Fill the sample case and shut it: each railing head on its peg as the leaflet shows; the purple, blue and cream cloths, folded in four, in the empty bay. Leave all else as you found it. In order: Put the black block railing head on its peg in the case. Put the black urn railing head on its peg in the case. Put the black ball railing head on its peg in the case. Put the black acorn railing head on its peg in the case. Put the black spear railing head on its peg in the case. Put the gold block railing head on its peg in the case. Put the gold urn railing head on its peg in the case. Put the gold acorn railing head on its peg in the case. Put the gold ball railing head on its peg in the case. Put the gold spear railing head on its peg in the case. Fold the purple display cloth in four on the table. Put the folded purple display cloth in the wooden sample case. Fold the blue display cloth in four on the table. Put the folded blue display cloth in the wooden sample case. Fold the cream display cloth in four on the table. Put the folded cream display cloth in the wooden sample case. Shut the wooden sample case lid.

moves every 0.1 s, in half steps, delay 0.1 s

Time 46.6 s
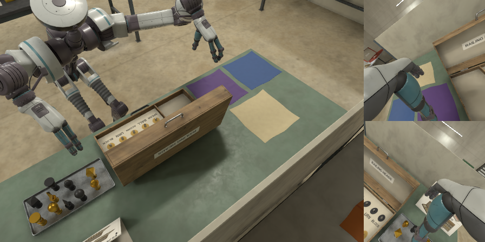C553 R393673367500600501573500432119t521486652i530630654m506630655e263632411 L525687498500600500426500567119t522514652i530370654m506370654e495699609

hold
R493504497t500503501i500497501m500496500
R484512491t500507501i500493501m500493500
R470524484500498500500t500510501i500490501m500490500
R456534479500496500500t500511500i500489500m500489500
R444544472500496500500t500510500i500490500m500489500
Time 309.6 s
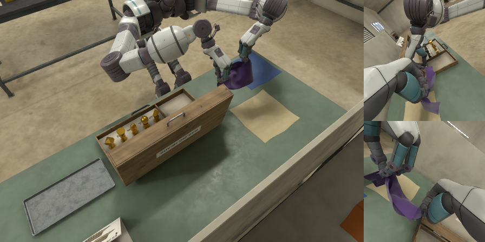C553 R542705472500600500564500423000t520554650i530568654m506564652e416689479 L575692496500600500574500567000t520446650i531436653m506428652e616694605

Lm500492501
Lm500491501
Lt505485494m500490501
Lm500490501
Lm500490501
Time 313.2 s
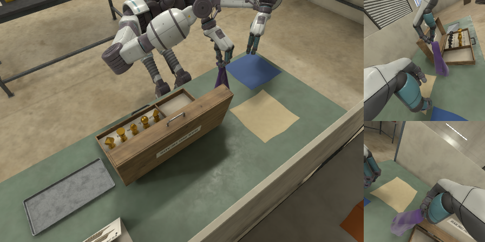C553 R542683477500600500564500423000t520554650i530568654m506564652e421678480 L587695519492600499523503597050t522477653i530407655m506407655e627696638

R497462523 L500522525499476523500
R496464526 L499522521499476523500
R495468532 L496524519499478523500
R494476534 L494524518498480525500
R492480537 L494526518498480525500
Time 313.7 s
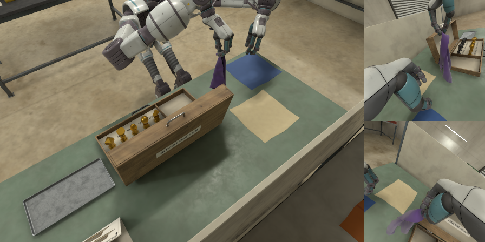C553 R541674484500600500564499423000t520554650i530568654m506564652e423673481 L585701525473596494500506600050t522477653i530407655m506407655e629702651

R493480539 L494526518498478525500e501518555
R493482541 L494526518498478525500e500514551
R493482543e505482505 L494526518498480527500e498516554
R493484541e505480505 L494528518498480527500
R493482539e501478506 L492526518498480525500
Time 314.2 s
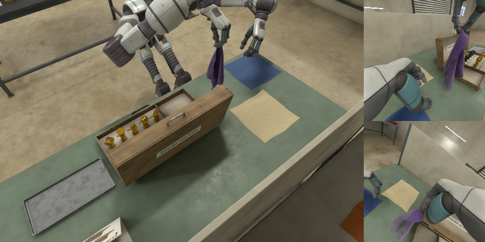C553 R539669495501600499564499423000t520554650i530568654m506564652e424669482 L583708529452586484479506597050t522477653i530407655m506407655e629707665

R492488535e496470509 L492526518498480525500
R493488530e486462511 L491526516498480525500
R496486526e492468510 L493520514497482521500
R497492521 L495520513498486517500
R497494515 L498514509499490513500
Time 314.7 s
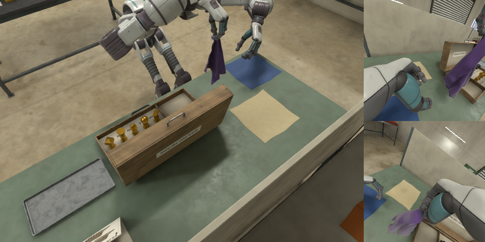C553 R537665503500600499564499423000t520554650i530568654m506564652e423661484 L580714533439574472461502592050t522477653i530407655m506407655e627710679

R498496509 L497510505500492508500
R499498504
L498502500
hold
hold
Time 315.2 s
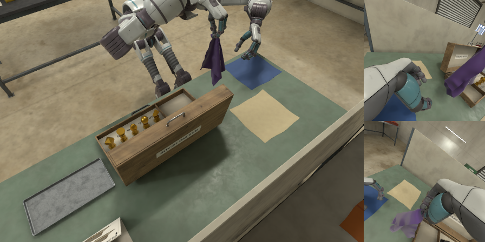C553 R537665505500600500564500423000t520554650i530568654m506564652e423660485 L579715534437571469456500590050t522477653i530407655m506407655e626711683

L500500500500500502500
hold
L500500500500500500500
hold
hold
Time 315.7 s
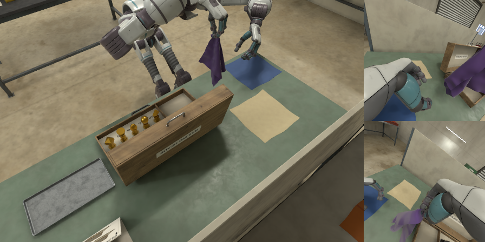C553 R537665505500600500564500423000t520554650i530568654m506564652e423660485 L579715534436571469456500590050t522477653i530407655m506407655e626711683

hold
hold
hold
hold
hold
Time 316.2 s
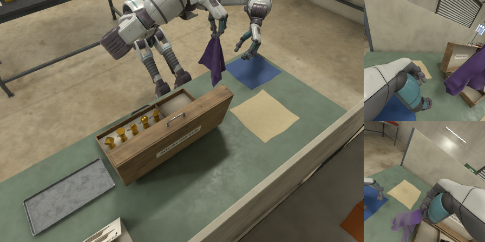C553 R537665505500600500564500423000t520554650i530568654m506564652e423660485 L579715534436571469456500590050t522477653i530407655m506407655e626711683

hold
hold
hold
hold
hold
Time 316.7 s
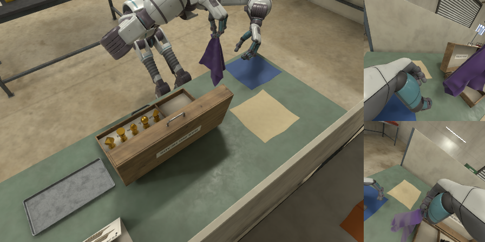C553 R537665505500600500564500423000t520554650i530568654m506564652e423660485 L579715534436571469456500590050t522477653i530407655m506407655e626711683

hold
hold
hold
hold
hold
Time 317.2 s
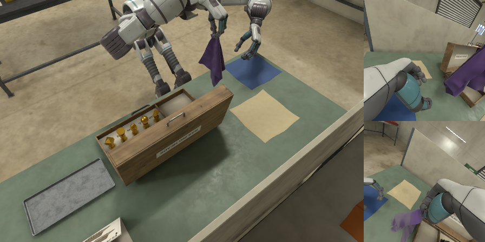C553 R537665505500600500564500423000t520554650i530568654m506564652e423660485 L579715534436571469456500590050t522477653i530407655m506407655e626711683

hold
hold
hold
hold
hold
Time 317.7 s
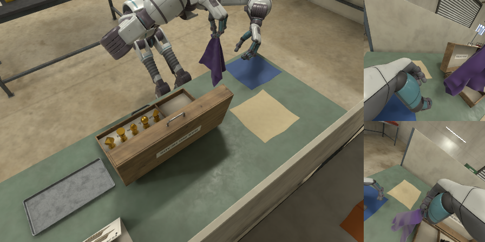C553 R537665505500600500564500423000t520554650i530568654m506564652e423660485 L579715534436571469456500590050t522477653i530407655m506407655e626711683

hold
hold
hold
hold
L494498501501502496500
L487498505502504491500
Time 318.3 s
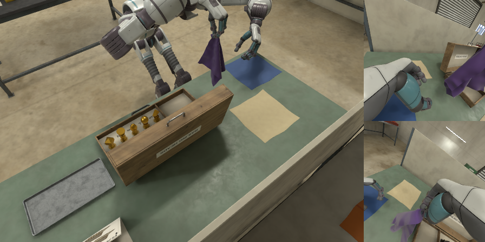C553 R537665505500600500564500423000t520554650i530568654m506564652e423660485 L579715534436571469456500590050t522477653i530407655m506407655e626711683

L475496508505506485500
L465494510505508478500
L459490509506512474500
L453492511508514472500
L451492511507514470500
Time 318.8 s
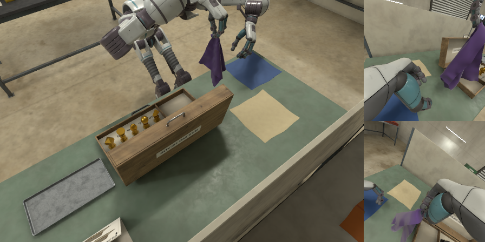C553 R537665505500600500564500423000t520554650i530568654m506564652e423660485 L573714536447581476463503593050t522477653i530407655m506407655e627709678

L450492514507512470500
L450492516509512469500
L450492514509514469500
L450492514507514470500e500468438
L450492514507514470500e500464438
